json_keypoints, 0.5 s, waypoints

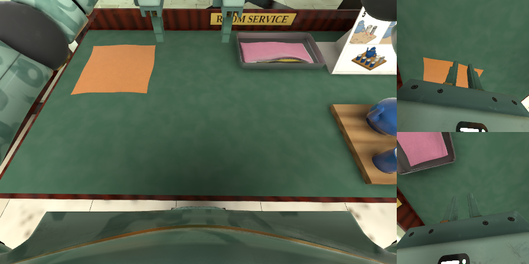R 657 -82 949, 0 0 -100, -100 -1 0, 22. L 656 113 951, 0 1 -100, -100 -2 0, 22. Base. Head 0 63. Camera 189 -1 1220, 45 0 -89, 0 -100 0
{"right": {"points": [657.3, -81.7, 1068.9, 678.0, -81.6, 948.8, 636.1, -82.1, 948.9]}, "left": {"points": [655.6, 111.4, 1071.2, 634.7, 112.7, 951.2, 676.7, 113.6, 951.2]}, "base": [0.0, 0.0, 0.000], "head": [-0.001, 1.099]}

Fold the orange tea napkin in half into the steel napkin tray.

{"right": {"points": [656.7, -81.0, 1069.3, 677.6, -81.2, 949.3, 635.6, -81.6, 949.3]}, "left": {"points": [655.1, 111.9, 1071.5, 634.3, 113.2, 951.4, 676.3, 114.1, 951.5]}, "base": [0.6, 146.1, 0.001], "head": [0.000, 1.099]}
